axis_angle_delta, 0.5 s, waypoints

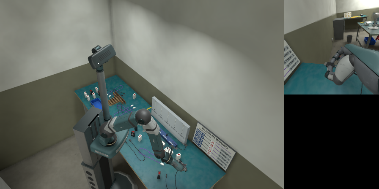R 627 104 250, 43 59 -68, 78 -62 -5, 4, tips 18 33 107, 19 59 110, 6 45 63. Base. Camera 638 -755 1617, -29 70 -65, 92 40 1

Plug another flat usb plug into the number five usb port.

position: -4.1 -4.4 10.0; rotation: -0.08 0.71 -0.70 6.1; gripper: 0.0; thumb: 0.4 2.8 -2.0; index: 0.6 -2.7 -2.2; middle: 0.0 0.0 0.1
base: 0.0 0.0 0.0
